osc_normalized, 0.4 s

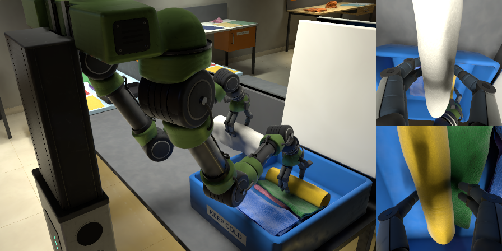R 665 -97 874, 0 -11 -99, -100 0 0, 73, tips 0 -46 146, 12 45 147, -12 45 147. L 597 135 1038, 0 0 -100, 100 0 0, 50, tips 0 33 144, 12 -35 147, -12 -34 147. Base. Camera -266 -772 1644, 51 75 -42, 82 -58 -4

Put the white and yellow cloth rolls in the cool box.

[0.012, -0.006, 0.172, 0.035, -0.002, 0.001, -0.16, 0.000, 0.000, 0.000, 0.000, 0.000, 0.000, 0.000, 0.000, 0.000, 0.000, 0.000, 0.000, 0.000, 0.000, 0.000, 0.44, 0.000, 0.000, 0.000, 0.000, 0.000, 0.000, 0.000, 0.000, 0.000, 0.000, 0.000, 0.000]
